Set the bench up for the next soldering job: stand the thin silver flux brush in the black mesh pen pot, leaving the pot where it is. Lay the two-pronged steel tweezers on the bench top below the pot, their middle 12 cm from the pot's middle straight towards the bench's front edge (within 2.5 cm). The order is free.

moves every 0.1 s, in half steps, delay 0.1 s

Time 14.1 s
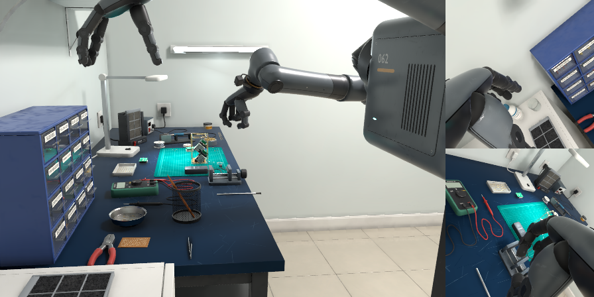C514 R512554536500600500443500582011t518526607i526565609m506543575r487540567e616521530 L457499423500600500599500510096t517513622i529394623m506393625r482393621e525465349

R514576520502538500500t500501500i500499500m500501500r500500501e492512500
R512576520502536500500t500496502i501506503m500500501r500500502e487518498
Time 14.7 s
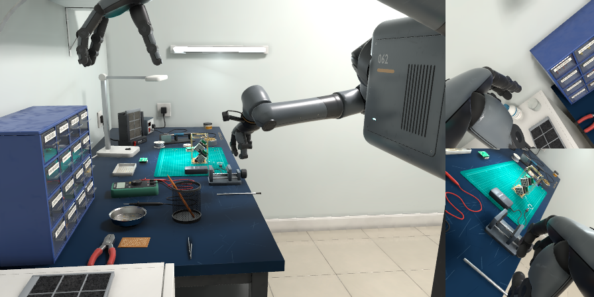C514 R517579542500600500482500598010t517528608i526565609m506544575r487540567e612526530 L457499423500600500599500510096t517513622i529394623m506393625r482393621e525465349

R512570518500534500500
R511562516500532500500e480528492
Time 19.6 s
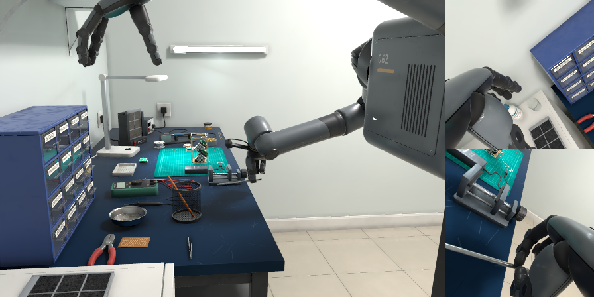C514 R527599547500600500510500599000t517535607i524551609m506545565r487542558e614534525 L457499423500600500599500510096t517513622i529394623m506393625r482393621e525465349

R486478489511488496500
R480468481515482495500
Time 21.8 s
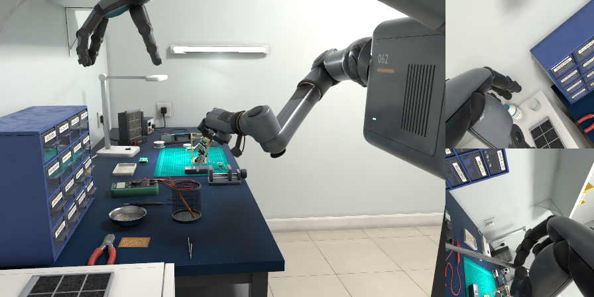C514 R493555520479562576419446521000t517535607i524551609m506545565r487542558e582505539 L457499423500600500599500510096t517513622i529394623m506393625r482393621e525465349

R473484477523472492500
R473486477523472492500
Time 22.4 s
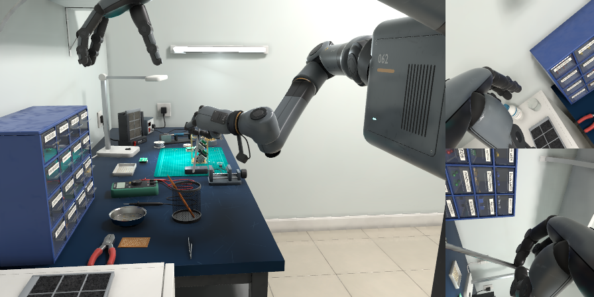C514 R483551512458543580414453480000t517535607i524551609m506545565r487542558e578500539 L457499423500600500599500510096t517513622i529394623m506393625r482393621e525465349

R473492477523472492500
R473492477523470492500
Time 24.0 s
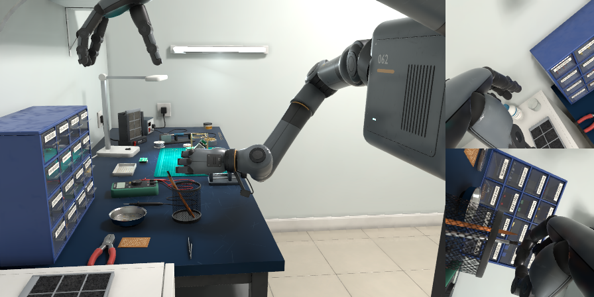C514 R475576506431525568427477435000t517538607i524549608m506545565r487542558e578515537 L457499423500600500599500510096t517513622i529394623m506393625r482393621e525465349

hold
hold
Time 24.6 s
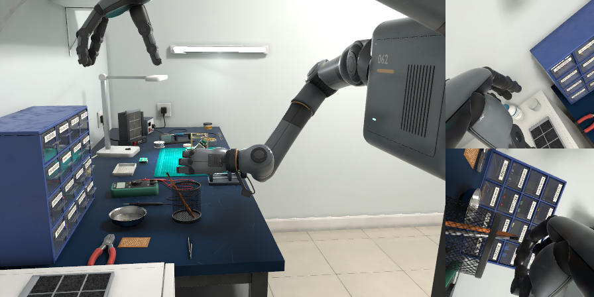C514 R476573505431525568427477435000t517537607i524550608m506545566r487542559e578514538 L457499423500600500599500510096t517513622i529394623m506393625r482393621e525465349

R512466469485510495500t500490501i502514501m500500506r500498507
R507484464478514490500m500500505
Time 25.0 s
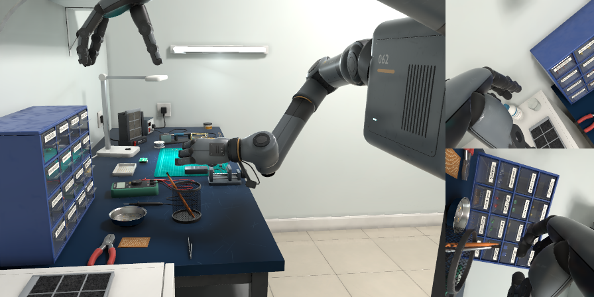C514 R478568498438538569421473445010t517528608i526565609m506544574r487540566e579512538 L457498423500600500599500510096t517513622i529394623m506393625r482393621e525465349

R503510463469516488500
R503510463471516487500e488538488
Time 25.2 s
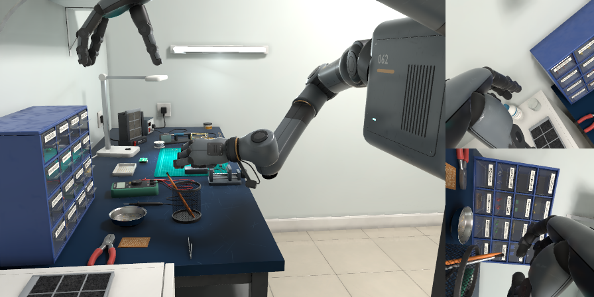C514 R479570494445549567417470453011t517527607i526566609m506544575r487540567e579517537 L457499423500600500599500510096t517513622i529394623m506393625r482393621e525465349

R503512463471516487500
R501516463469516488500
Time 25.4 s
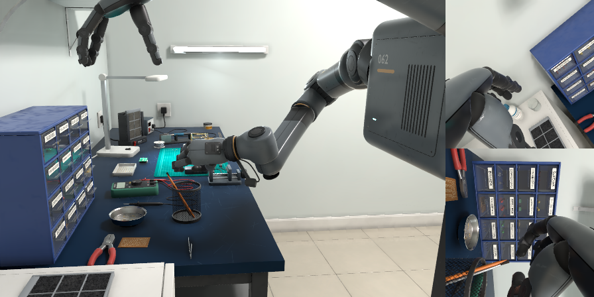C514 R479572489453561564412470464011t517527607i526566609m506544575r487540567e577523535 L457498423500600500599500510096t517513622i529394623m506393625r482393621e525465349

R501518465469516488500
R503518463469516488500
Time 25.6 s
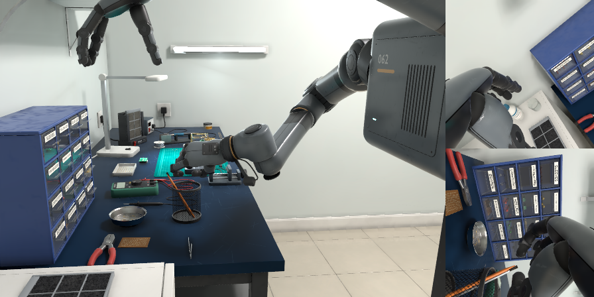C514 R480574485460571559408471473011t517527607i526566609m506544575r487540567e576528533 L457499423500600500599500510096t517513622i529394623m506393625r482393621e525465349

R503520463469516490500
R501524465469518488500
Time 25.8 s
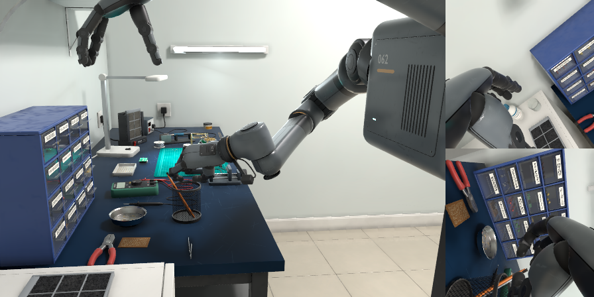C514 R480576481465577554406472480011t517527607i526566609m506544575r487540567e575531532 L457499423500600500599500510096t517513622i529394623m506393625r482393621e525465349

R502526467471518487500
R501530465471516487500e489536476
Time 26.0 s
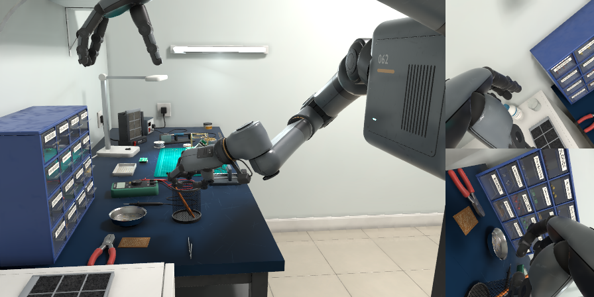C514 R481580476474586545403475492011t517527607i526566609m506544575r487540567e573538527 L457499423500600500599500510096t517513622i529394623m506393625r482393621e525465349

R501532465469516490500e492532477
R502534467469516490500
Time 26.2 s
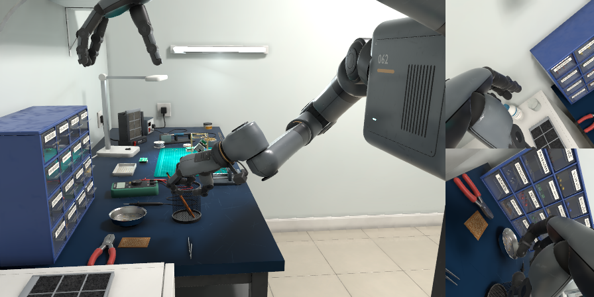C514 R481584472481591536402479501011t517527607i526566609m506544575r487540567e572542524 L457499423500600500599500510096t517513622i529394623m506393625r482393621e525465349

R504536467469516488500
R504536467469516488500
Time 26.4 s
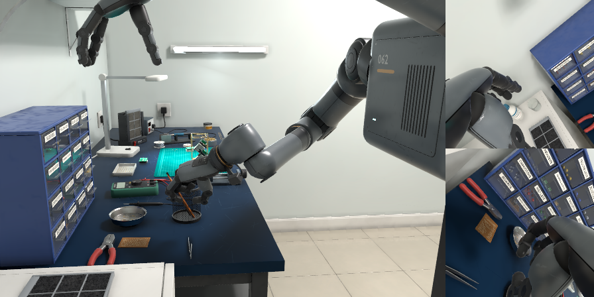C514 R481587469486595529402483507011t517527607i526566609m506544575r487540567e572544523 L457499423500600500599500510096t517513622i529394623m506393625r482393621e525465349

R502538467471516489500
R502536469473514489500
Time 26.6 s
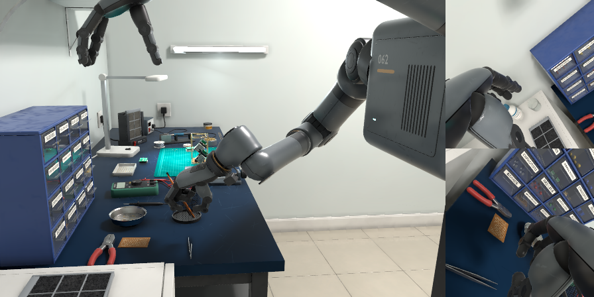C514 R482592464493599516402491516011t517527607i526566609m506544575r487540567e572549518 L457499423500600500599500510096t517513622i529394623m506393625r482393621e525465349

R503530473476512490500
R502524479480510494500
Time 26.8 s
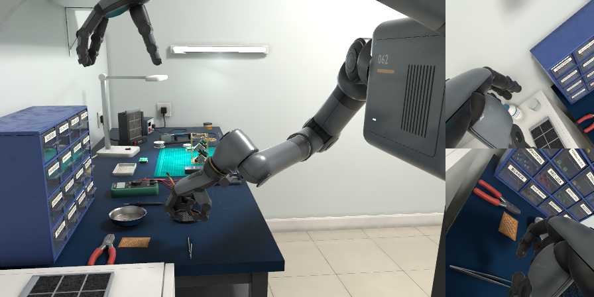C514 R482595461497600508402495521011t517527607i526566609m506544575r487540567e572551517 L457499423500600500599500510096t517513622i529394623m506393625r482393621e525465349

R501516485487508494500
R501508494493504497500
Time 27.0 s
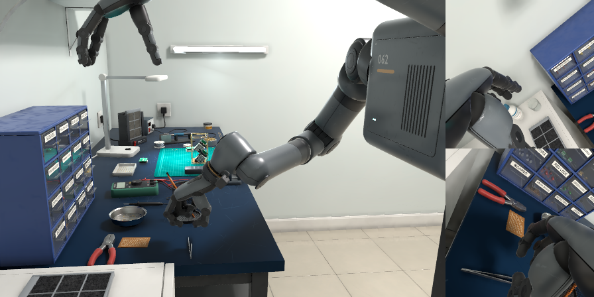C514 R483598459500600501403500525011t517527607i526566609m506544575r487540567e573553514 L457499423500600500599500510096t517513622i529394623m506393625r482393621e525465349

hold
hold
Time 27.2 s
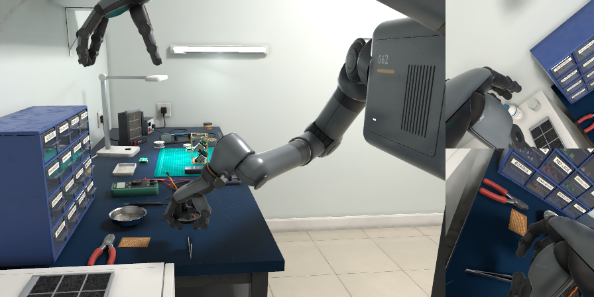C514 R482598458500600500403500525011t517527607i526566609m506544575r487540567e573554514 L457499423500600500599500510096t517513622i529394623m506393625r482393621e525465349

hold
R504520499
R504538499e506502497
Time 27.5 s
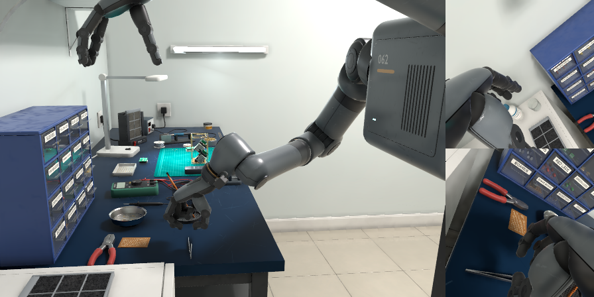C514 R482598459500600500403500525011t517527607i526566609m506544575r487540567e574554514 L457499423500600500599500510096t517513622i529394623m506393625r482393621e525465349

R502544500e504504497
R502540500e505506495
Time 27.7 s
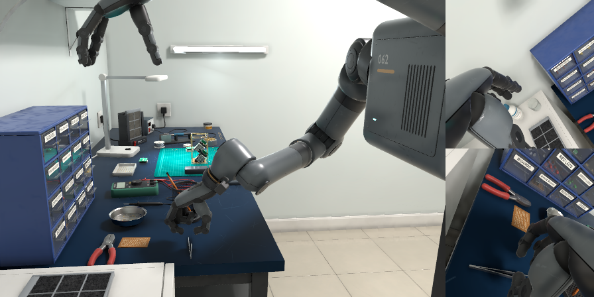C514 R483602458500600500403500525011t517527607i526566609m506544575r487540567e574554514 L457498423500600500599500510096t517513622i529394623m506393625r482393621e525465349

R502532500500502500500e505506493
R500522500
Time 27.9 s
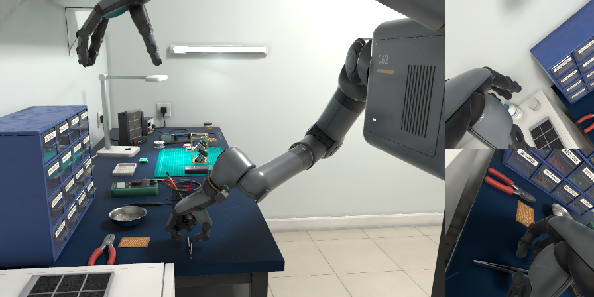C514 R483608458500600500403500526011t517527607i526566609m506544575r487540567e574555513 L457499423500600500599500510096t517513622i529394623m506393625r482393621e525465349

R500516500
R500514500
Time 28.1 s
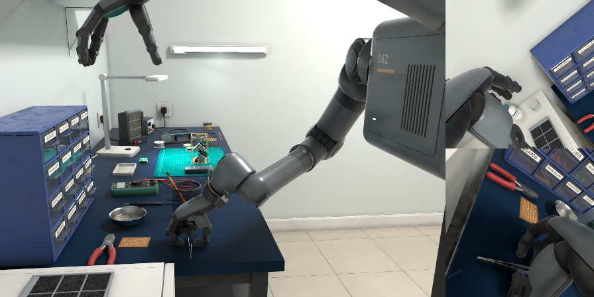C514 R483610458500600500403500526011t517527607i526565609m506544575r487540567e575555512 L457498423500600500599500510096t517513622i529394623m506393625r482393621e525465349

R502510500
R502510500t500500501
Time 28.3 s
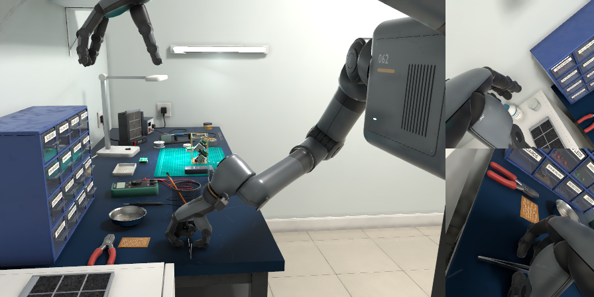C514 R483610458500600500403500526011t517527607i526565608m506544575r487540567e575555512 L457498423500600500599500510096t517513622i529394623m506393625r482393621e525465349

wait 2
R502506500t500504501i500496501
R502504500
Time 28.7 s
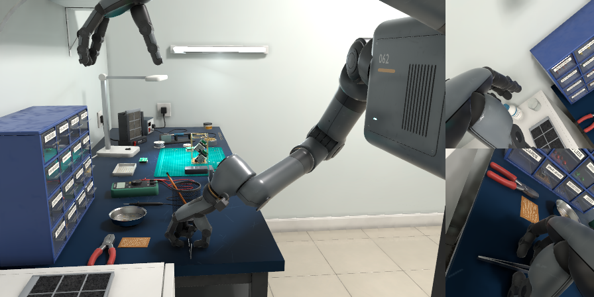C514 R483610458499600500403500526010t517528607i526565608m506544575r487540567e575555512 L457498423500600500599500510096t517513622i529394623m506393625r482393621e525465349

Ri500495500
R502504502t500502500i500495500
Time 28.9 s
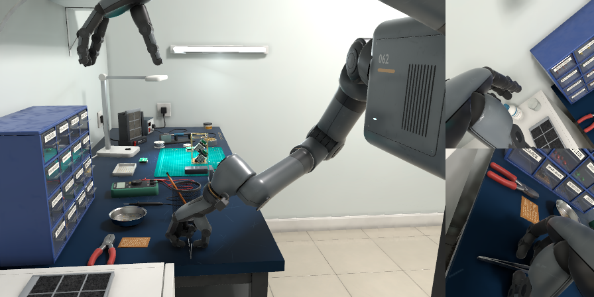C514 R483610458500600500403500526006t517531607i525562609m506544575r487540567e575555512 L457499423500600500599500510096t517513622i529394623m506393625r482393621e525465349

Ri500495500
Rt500502500i500496500
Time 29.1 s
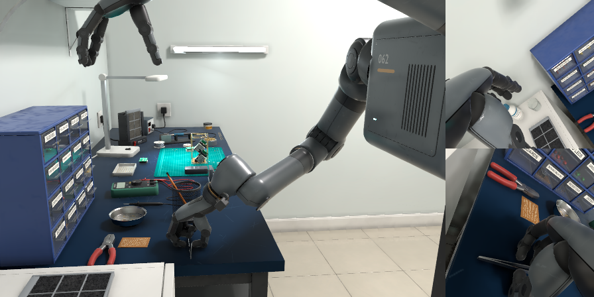C514 R483610458500600500403500526004t517531607i525560609m506544575r487540567e575555512 L457499423500600500599500510096t517513622i529394623m506393625r482393621e525465349

R500502500t500502500i500496500
Rt500503501i500496501
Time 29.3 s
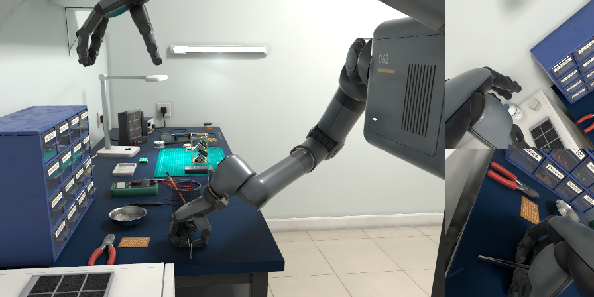C514 R483610458500600500403500526001t517533607i525556608m506544575r487540567e575555512 L457498423500600500599500510096t517513622i529394623m506393625r482393621e525465349

Rt500504501i500496501
Rt500499500i500498500
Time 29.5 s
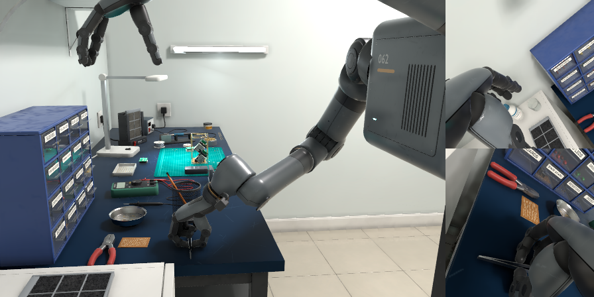C514 R483610458500600500403500526000t517534607i525554609m506544575r487540567e575555512 L457498423500600500599500510096t517513622i529394623m506393625r482393621e525465349

Rt500501499i500499498m500500499r500500499
Rt500502498i500498497m500500497r500500497
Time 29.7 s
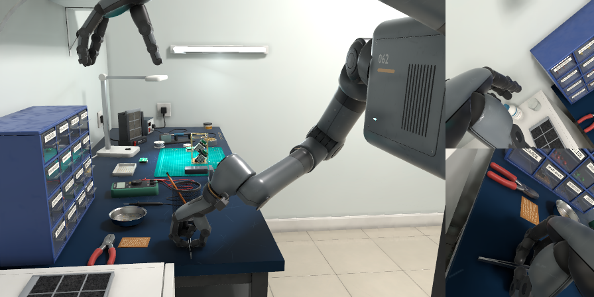C514 R483610458500600500403500526000t517534607i524553609m506544575r487540567e575555512 L457498423500600500599500510096t517513622i529394623m506393625r482393621e525465349

hold
Rt501503499i500497499m500500497r500500497
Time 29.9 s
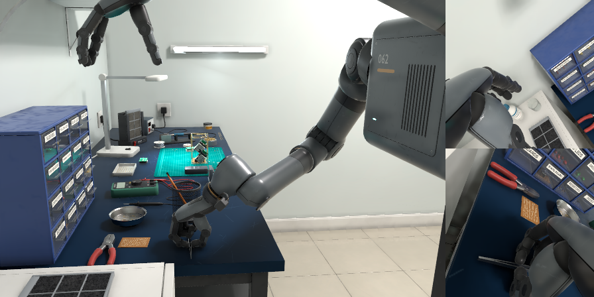C514 R483610458500600500403500526000t517535606i524553607m506544573r487540565e575555512 L457499423500600500599500510096t517513622i529394623m506393625r482393621e525465349

R500494500m500500497r500500497
R500488500i500498500m500500497r500500497
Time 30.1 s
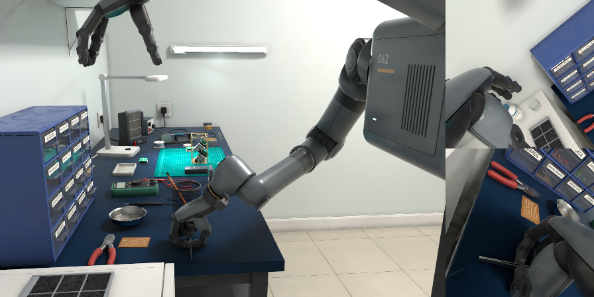C514 R483610458500600500403500526000t518536606i524552607m506544571r487540563e575555512 L457499423500600500599500510096t517513622i529394623m506393625r482393621e525465349

R500484500m500500497r500500497
R500484500t500503500i500498499m500500497
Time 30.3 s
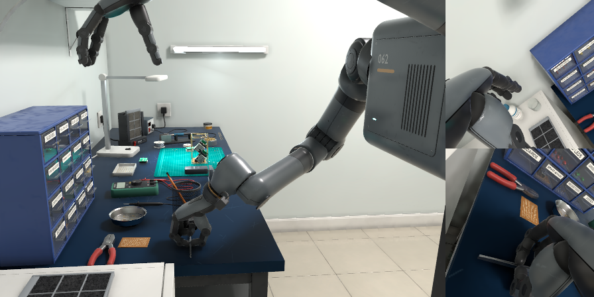C514 R483609458500600500403500526000t518536606i524552608m506544569r487540561e575555512 L457499423500600500599500510096t517513622i529394623m506393625r482393621e525465349

R500482500m500500497r500501498
R500476500i500497499
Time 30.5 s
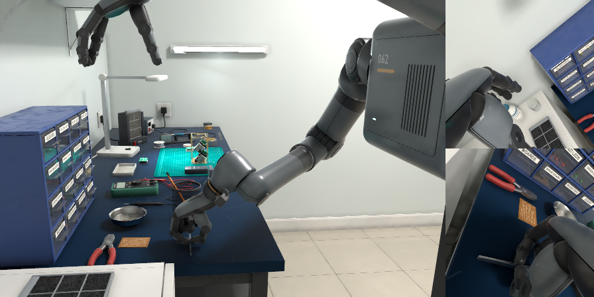C514 R483607458500600500403500526000t518536606i524552608m506544567r487540560e575555513 L457499423500600500599500510096t517513622i529394623m506393625r482393621e525465349

R500472500r500501499
R500474500t500503499r500501499
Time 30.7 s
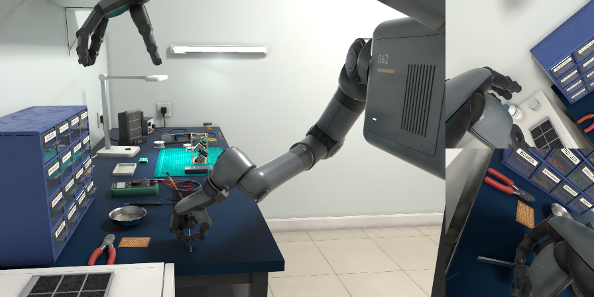C514 R483605458500600500403500526000t517537607i524552608m506544566r487541559e574555513 L457499423500600500599500510096t517513622i529394623m506393625r482393621e525465349

R500484500i500497499r500501499
hold
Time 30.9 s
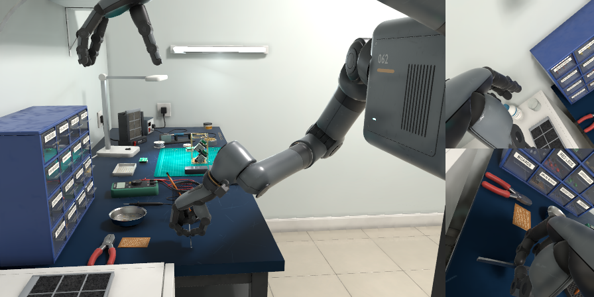C514 R483601458500600500403500526000t517537607i524551608m506544566r487542558e574554513 L457499423500600500599500510096t517513622i529394623m506393625r482393621e525465349

hold
Ri500496498
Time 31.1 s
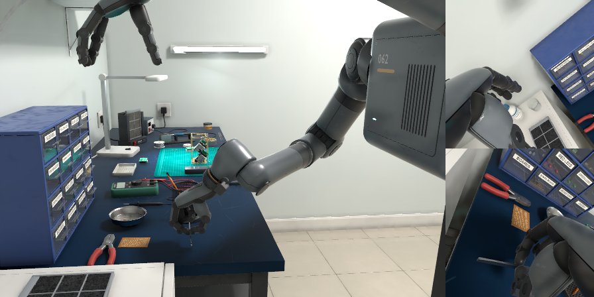C514 R483601459500600500403500526000t517537607i524551609m506544566r487542558e574554513 L457499423500600500599500510096t517513622i529394623m506393625r482393621e525465349

R504500501
R518498511
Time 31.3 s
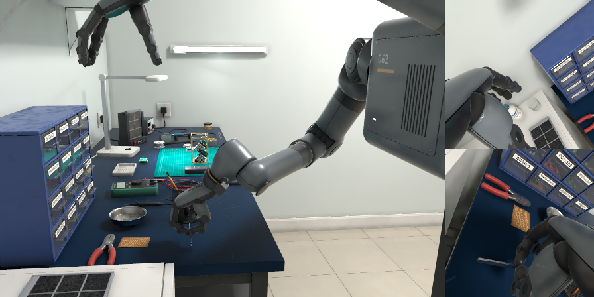C514 R483601459500600500403500526000t517537607i524551609m506544566r487542558e574554514 L457499423500600500599500510096t517513622i529394623m506393625r482393621e525465349

R537498523e534482528
R560500537
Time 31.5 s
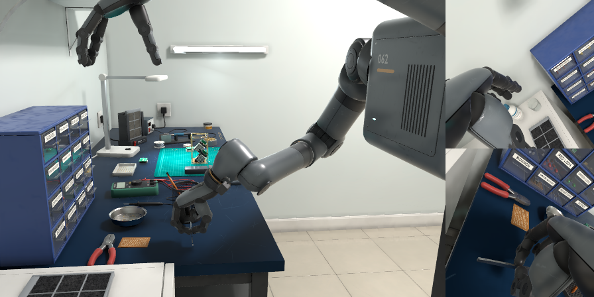C514 R485601459500600500403500526000t517537607i524551609m506544566r487542558e576554514 L457499423500600500599500510096t517513622i529394623m506393625r482393621e525465349

R575498549500498500500
R577500563
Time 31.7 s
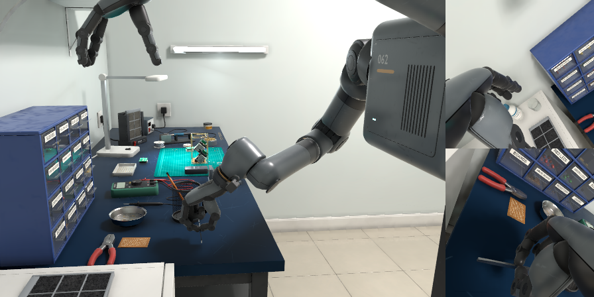C514 R491601463500600500403500526000t517537607i524551609m506544566r487542558e582551519 L457499423500600500599500510096t517513622i529394623m506393625r482393621e525465349

R571500574
R551502586e569420544
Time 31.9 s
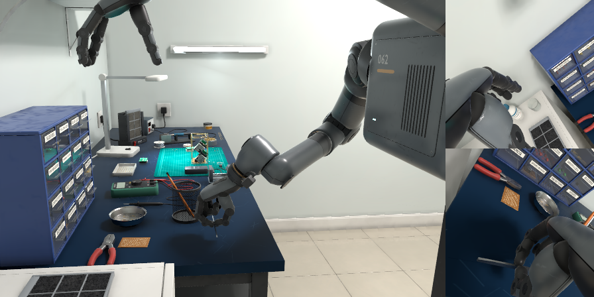C514 R501601472500600500403500525000t517537607i524551609m506544566r487542558e596541526 L457498423500600500599500510096t517513622i529394623m506393625r482393621e525465349

R530504594
R512506595
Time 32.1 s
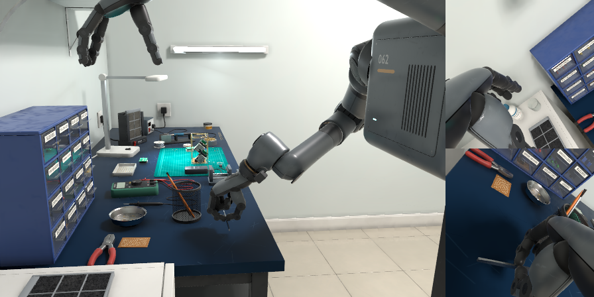C514 R506601482500600500403500525000t517537607i524551609m506544566r487542558e602532530 L457498423500600500599500510096t517513622i529394623m506393625r482393621e525465349

R500506594
R495510580e513460514
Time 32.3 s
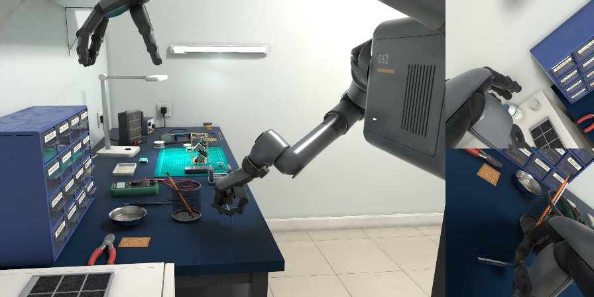C514 R507602492500600500403500525000t517537607i524551609m506544566r487542558e605526532 L457499423500600500599500510096t517513622i529394623m506393625r482393621e525465349

R497516560e506474509
R498524533e506498501
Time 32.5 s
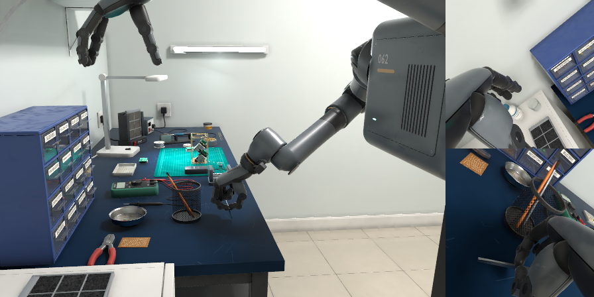C514 R507603499500600500403500525000t517537607i524551609m506544566r487542558e605524533 L457499423500600500599500510096t517513622i529394623m506393625r482393621e525465349

R500532512502498500500
R500528500
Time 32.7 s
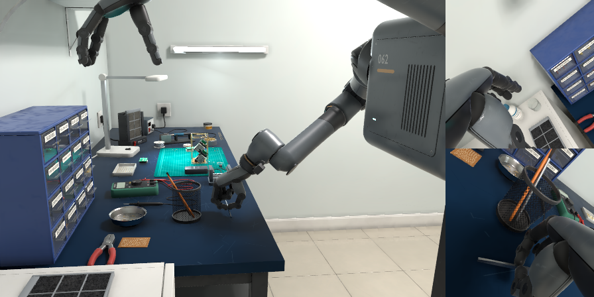C514 R506606503500600500403500525000t517537607i524551609m506544566r487542558e606524533 L457499423500600500599500510096t517513622i529394623m506393625r482393621e525465349

R500520498
hold
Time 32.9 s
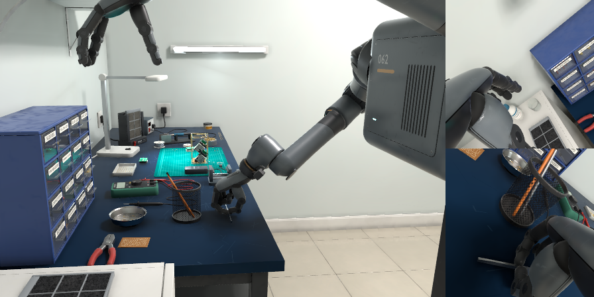C514 R506609503500600500403500524000t517537607i524551609m506544566r487542558e605525532 L457499423500600500599500510096t517513622i529394623m506393625r482393621e525465349

hold
hold
